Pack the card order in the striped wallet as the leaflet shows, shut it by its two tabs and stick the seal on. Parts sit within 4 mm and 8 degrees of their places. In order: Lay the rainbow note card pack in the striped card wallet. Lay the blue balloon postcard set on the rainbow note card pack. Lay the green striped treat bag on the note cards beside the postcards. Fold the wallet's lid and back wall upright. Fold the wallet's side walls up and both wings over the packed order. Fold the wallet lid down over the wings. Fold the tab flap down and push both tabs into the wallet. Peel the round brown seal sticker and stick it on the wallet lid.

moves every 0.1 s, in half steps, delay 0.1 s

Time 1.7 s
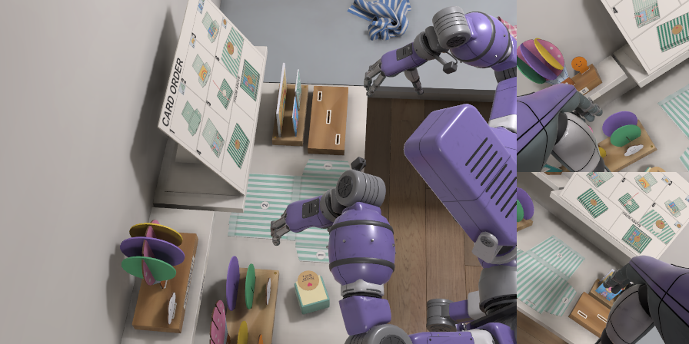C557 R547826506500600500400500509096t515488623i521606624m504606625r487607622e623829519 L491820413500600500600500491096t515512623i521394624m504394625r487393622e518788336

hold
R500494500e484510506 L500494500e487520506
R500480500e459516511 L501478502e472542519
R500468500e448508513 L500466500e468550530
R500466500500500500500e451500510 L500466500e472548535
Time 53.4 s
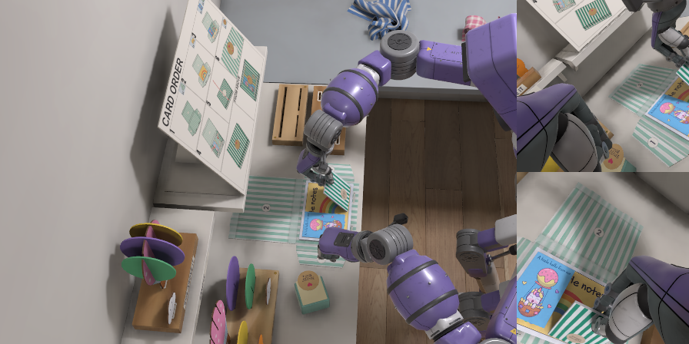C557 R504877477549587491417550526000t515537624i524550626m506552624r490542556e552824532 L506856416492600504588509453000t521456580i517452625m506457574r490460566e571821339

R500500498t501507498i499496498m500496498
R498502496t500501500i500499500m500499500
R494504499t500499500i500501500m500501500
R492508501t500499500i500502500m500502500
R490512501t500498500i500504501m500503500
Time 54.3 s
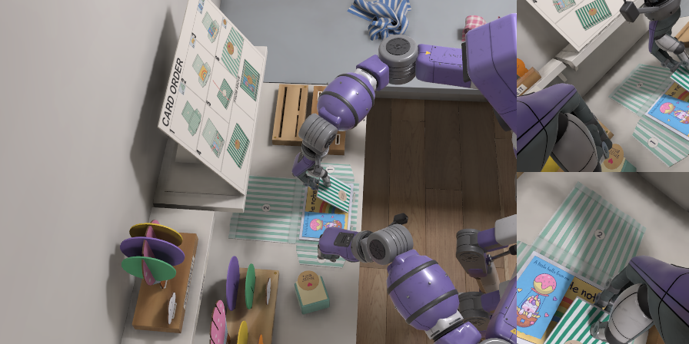C557 R501882477549586491417550525020t514528624i524562626m507563625r490541559e551826529 L506856416492600504588509453000t521456580i517452625m506457574r490460566e571821339

R490522499t501494500i500509500r500499506
R490524501i500504500
R492524501m500501500r500500503
R492526501m500501500e499506494
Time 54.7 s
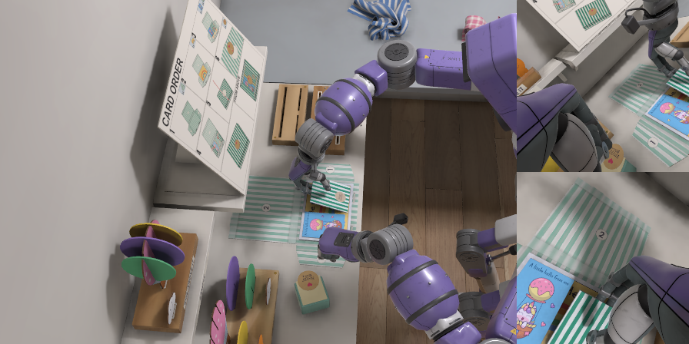C557 R499887477550586491417550525034t515522624i524571626m507571626r490540565e551828527 L506856416492600504588509453000t521456580i517452625m506457574r490460566e571821339

R492524501
R494516501
R496510500
R498504500
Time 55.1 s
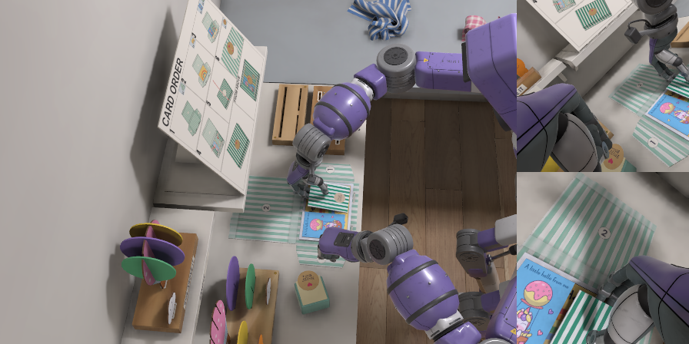C557 R498890478549586491417550525035t515522624i524571626m507572626r490540566e551829526 L506856416492600504588509453000t521456580i517452625m506457574r490460566e571821339

R496502500
R486500504
R478496505
R478476503
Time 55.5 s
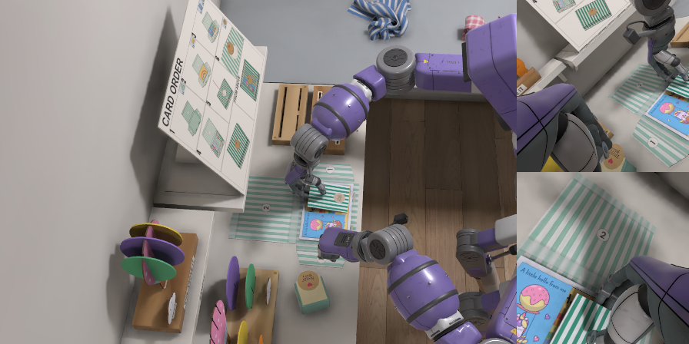C557 R496891478549587491417550526035t515522624i524571626m507572626r490540566e550829525 L506856416492600504588509453000t521456580i517452625m506457574r490460566e571821339

R487458506499500504500
R501454524498496516500
R514462545495490529500
R521468556494488535500
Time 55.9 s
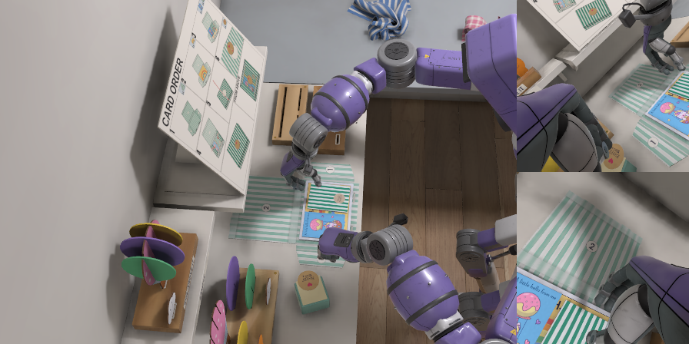C557 R494883482542590492413543523035t515522624i524571626m507572626r490540566e551826527 L506856416492600505588509453000t521456580i517452625m506457574r490460566e571821339

R523476556492488535500e554490598
R520478552492488533500
R521478554494488533500
R520480550494490531500
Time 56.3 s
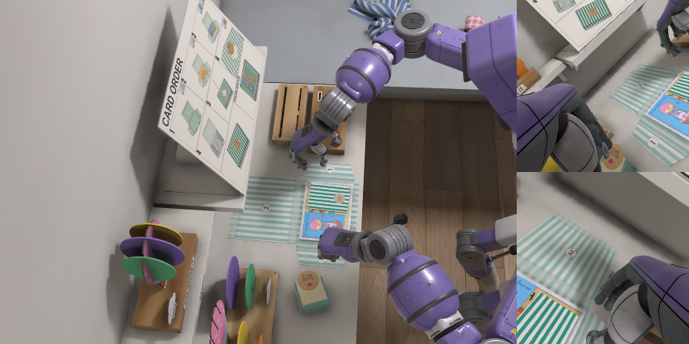C557 R497877493518598489403519513035t515522624i524571626m507572626r490540566e563824549 L506856416492600505588509453000t521456580i517452625m506457574r490460566e571821339

R518482544493490529500
R512486535497492523500
R509492521497496512500
R503498508499498504500
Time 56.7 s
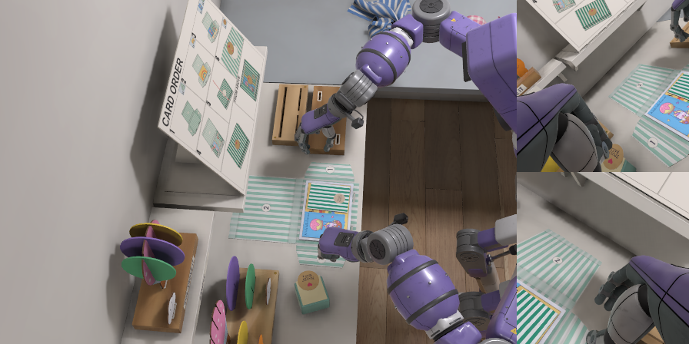C557 R500874502499599487400500506035t515522624i524571626m507572626r490540566e576826562 L506856416492600505588509453000t521456580i517452625m506457574r490460566e571821339

R500500502
hold
hold
L499504510
L499512524500502504500
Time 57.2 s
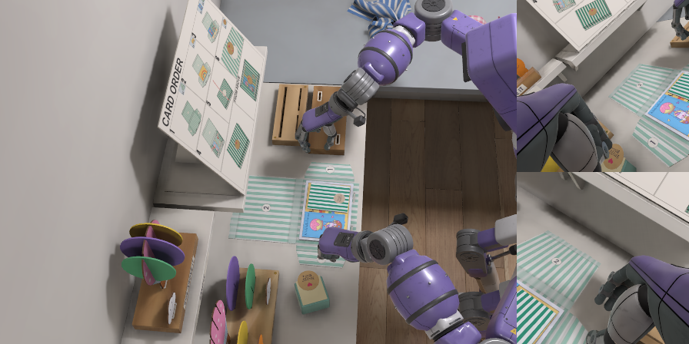C557 R500874503498599486400499506035t515522624i524571626m507572626r490540566e577826563 L506856416492600505588509453000t521456580i517452625m506457574r490460566e571821339

L500524546503504506500
L502534566505506507500
L502540582507508509500
L501544589507508511500e455532542
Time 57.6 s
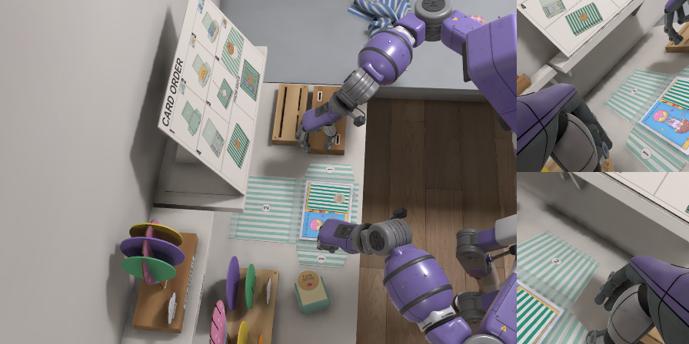C557 R500874503499599486400499506035t515522624i524571626m507572626r490540566e577826563 L506862427488599507586514450000t521456580i517452625m506457574r490460566e564826344

L501546591507508511500e455536546
L501546591507508511500e456544554
L503546590507506511500e460550555
L503546592508506513500e465552559
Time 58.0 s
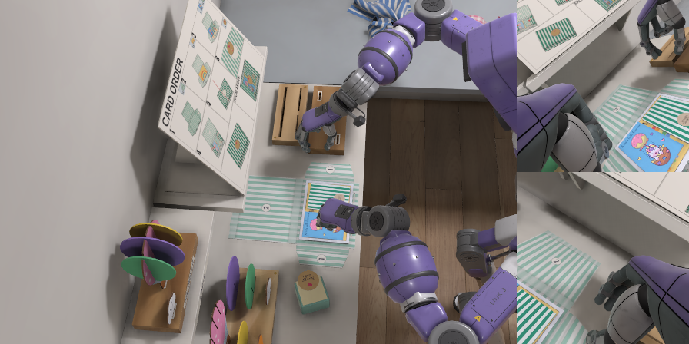C557 R500874503499599487400499506035t515522624i524571626m507572626r490540566e577826563 L506870445482598513582522447000t521456580i517452625m506457574r490460566e556832353

L501544591508508513500
L501544589507508511500
L500544585507508511500
L500540568507506509500
